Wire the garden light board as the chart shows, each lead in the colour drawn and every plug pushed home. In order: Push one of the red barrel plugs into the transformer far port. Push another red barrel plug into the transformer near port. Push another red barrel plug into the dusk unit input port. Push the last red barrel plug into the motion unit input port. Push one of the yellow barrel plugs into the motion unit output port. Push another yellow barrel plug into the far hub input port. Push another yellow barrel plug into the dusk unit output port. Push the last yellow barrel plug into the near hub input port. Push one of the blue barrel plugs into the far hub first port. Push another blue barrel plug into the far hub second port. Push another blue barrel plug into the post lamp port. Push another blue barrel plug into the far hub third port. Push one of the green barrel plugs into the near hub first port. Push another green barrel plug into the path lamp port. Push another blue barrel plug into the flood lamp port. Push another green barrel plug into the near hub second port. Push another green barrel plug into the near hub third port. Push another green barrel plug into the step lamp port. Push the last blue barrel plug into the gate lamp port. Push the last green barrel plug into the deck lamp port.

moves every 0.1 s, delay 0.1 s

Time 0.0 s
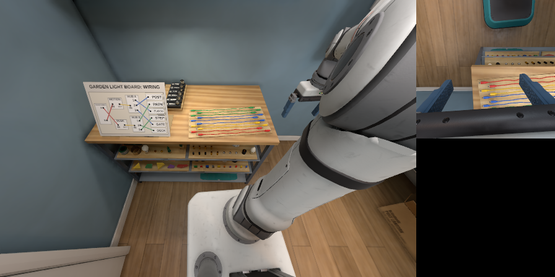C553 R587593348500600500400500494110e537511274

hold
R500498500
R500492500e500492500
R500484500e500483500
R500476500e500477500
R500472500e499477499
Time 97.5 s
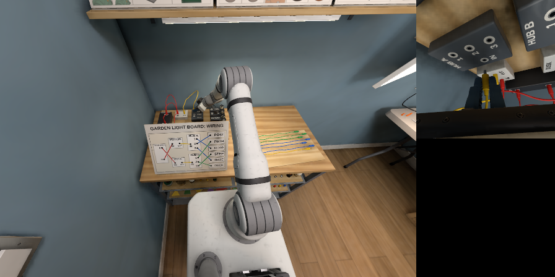C553 R476669441436571528461500408011e522564357

hold
R500505500
R500509500
R500511500
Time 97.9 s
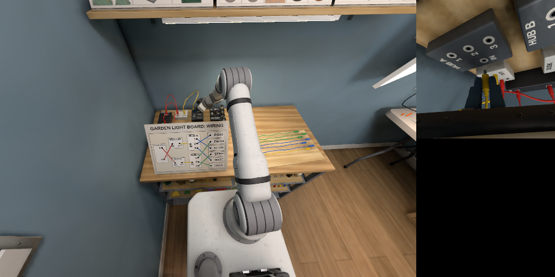C553 R476670441436571528461500408011e522564358

R500509500
R500509500
R500509500
R500510500
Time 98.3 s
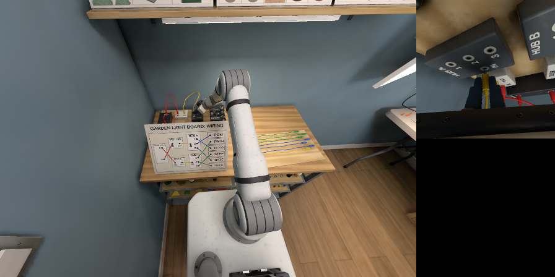C553 R476674441436571528461500408011e522567359

R500511499
R501514499
R501516499
R500515499
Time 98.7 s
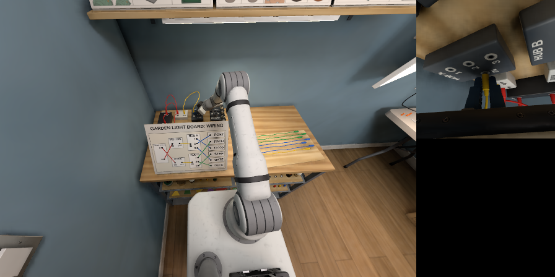C553 R476677442434570528461501408011e522570361

R499511500
R499507500
R499504499
R500503499
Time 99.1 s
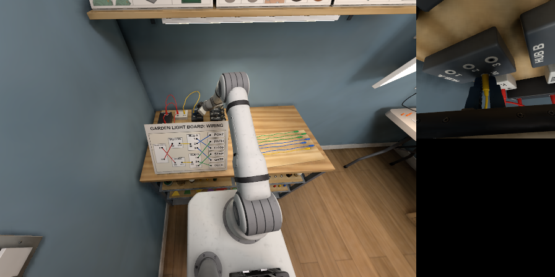C553 R476677442435570528461500408011e522570361

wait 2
R500502500500500499510
R502499499500500500508
R509488496
R518475492498501500500
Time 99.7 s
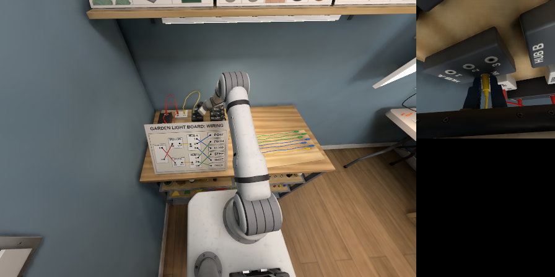C553 R478676440435570528461500408019e523568359

R527463485492506501500
R533461478484512501500
R533466475477517502500
R530473473473519502500
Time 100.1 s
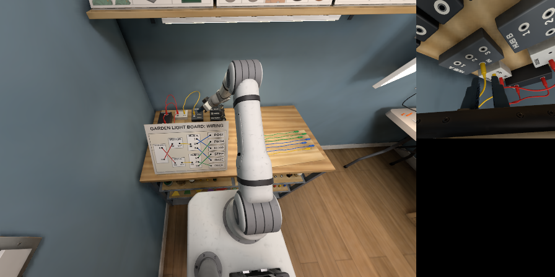C553 R488663434437573525451487414019e527557354

R528479473472520502500
R529482473472521502500
R531485471472521503500
R534488469471521503500
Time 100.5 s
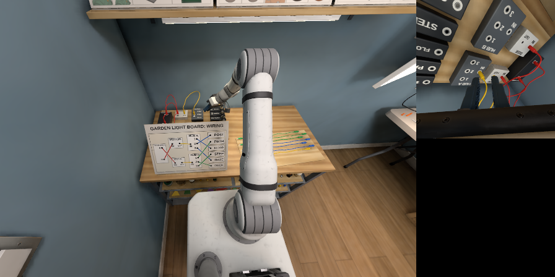C553 R499654423439578514431457442019e533547347

R536492467471521503500
R538495466471521502500
R540499464472521502500
R542500463472521502500
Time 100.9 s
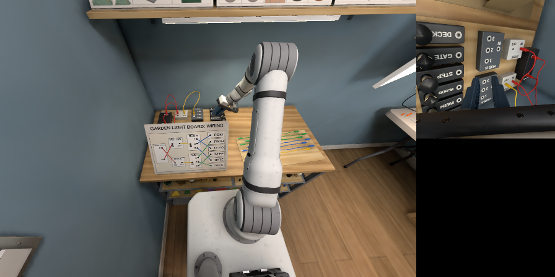C553 R515651408438578501422438491019e543541341

R543502462472521503500
R543502462472521503500
R543502463472520503500
R542502463472520503500
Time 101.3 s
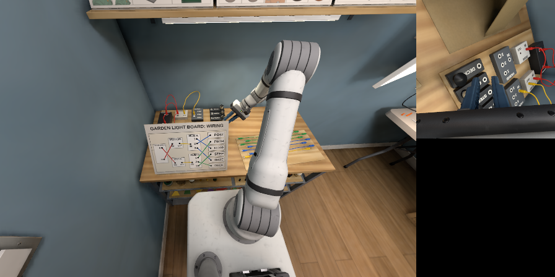C553 R530652395434574492427439531019e551540339

R542505463471521503500
R543508463471521502500
R544514463472520502500
R544521463473520502500
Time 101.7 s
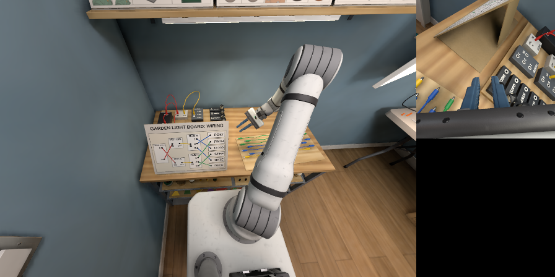C553 R549654378426565484448459575019e566543336

R542531464474520503500
R540538467475518502500
R535541471479515502500
R529540476483513501500
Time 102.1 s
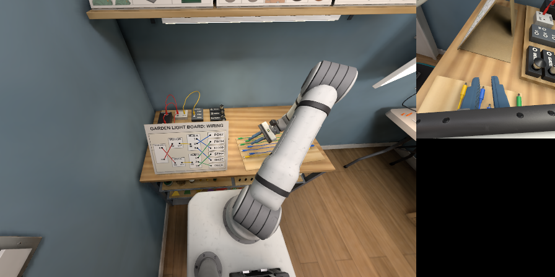C553 R563666366420557483469484594019e579552337

R520532482488509501500
R514523489492506500500
R507512494496503500500
hold
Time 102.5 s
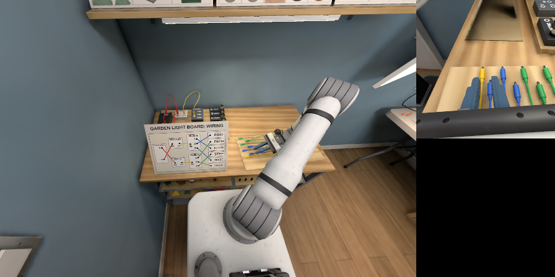C553 R571678359417553484481499598019e591564337

hold
hold
R490505496499501500497
R480510492499503500500
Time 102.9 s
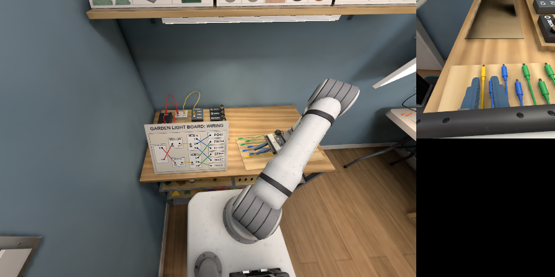C553 R571679359417553484481499598019e592565337

R476513491499504499500
R480512493500504499500
R486511495
R491510497
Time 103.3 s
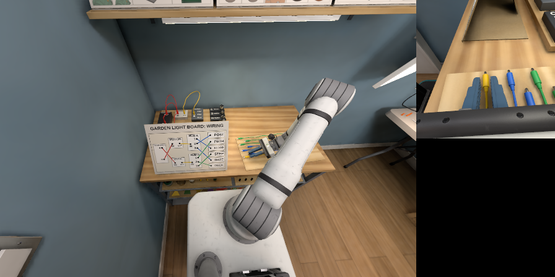C553 R562683356416553488486500599016e591565339

R494509498
R495509499
R497506499
R499503500
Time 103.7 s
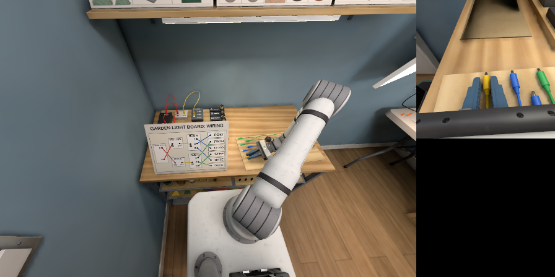C553 R559687355416553488486500599016e590567340

hold
R500501500500500500484
hold
hold
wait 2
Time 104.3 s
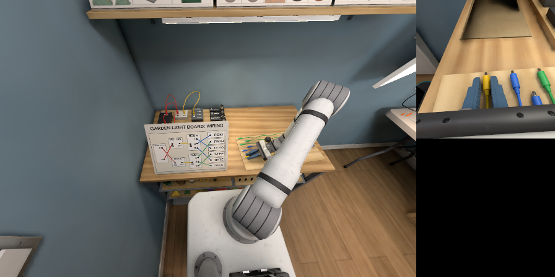C553 R559687355416553488486500599013e591568341

hold
hold
hold
R501496500
R502490501500500499500
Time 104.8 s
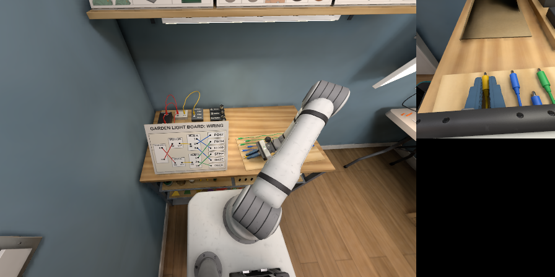C553 R559687355416553488486500599011e591568341

R504481501501499498500
R507475501503499497500
R513468502506499495500
R519463502508498494500
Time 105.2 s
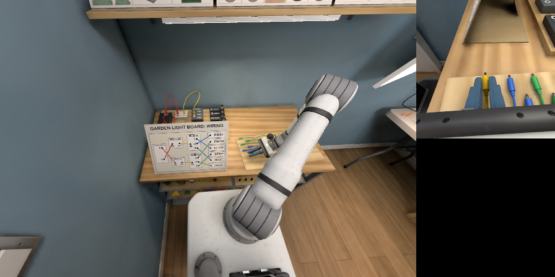C553 R562678355419557490485497599011e588558336

R525456503511497492500
R530451504513496491500
R537445505517496489500
R544440506519494488500
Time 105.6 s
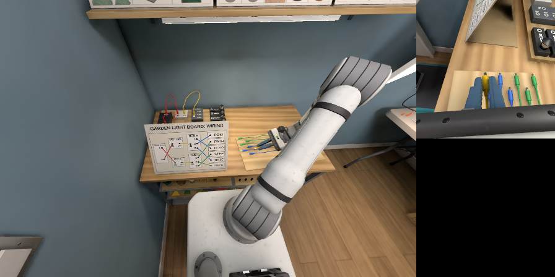C553 R572662357426567496480484597011e584545326

R550437507522493487500
R555437508524492487500
R559438508526491488500
R562440509526489488500
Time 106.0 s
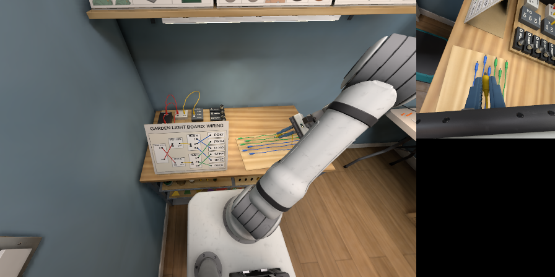C553 R593637359439578513466460585011e577530309

R562441509527487489500
R559442510528486490500
R550443510528484492500
R540446510527482493500
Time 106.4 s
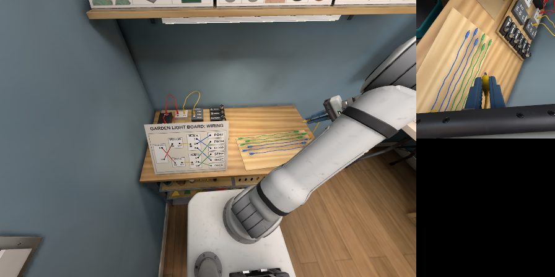C553 R617613363447579532445439558011e577526299

R525451511526481495500
R512455512526481496500
R495460512525481497500
R481464512523481497500
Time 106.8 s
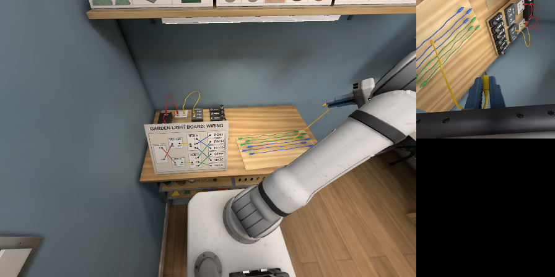C553 R626593367443569545430431517011e581527297

R464469513522481498500
R450473514521481498500
R436479514519482499500
R426483514517483499500
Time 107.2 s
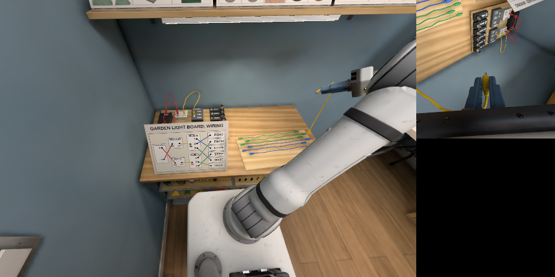C553 R611581372433557548428435477011e576524296

R419487514515484500500
R415489515514485501500
R414491515513485501500
R413492516513485501500
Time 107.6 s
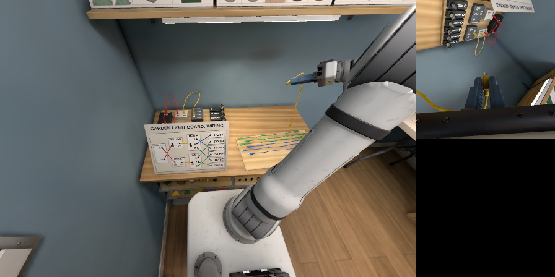C553 R578576378424548543435443449011e561518294

R414493517513485501500
R415495519513486501500
R418497522512486501500
R422499527512487500500
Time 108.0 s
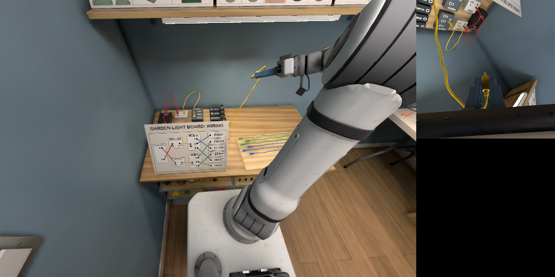C553 R544573386415541535448454428011e549515293

R429502535511488500500
R436504542510489501500
R445506549509490501500
R453508554508491501500
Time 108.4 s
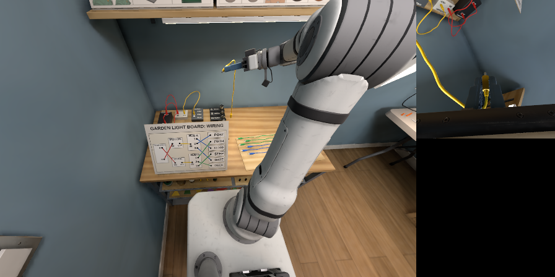C553 R517574400410536525462466414011e544517302

R462509557507492501500
R470511559506494501500
R478510558505495501500
R485509555503497501500
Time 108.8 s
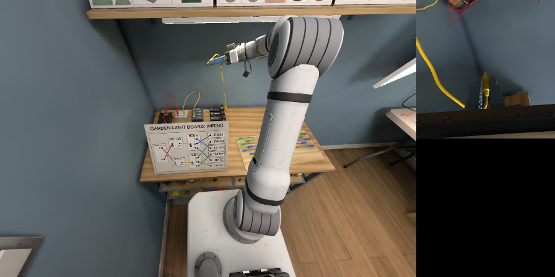C553 R502577423408534518473475407011e543527323

R492508549502498500500
R497508543502499500500
R499506535
R500505527501500501500
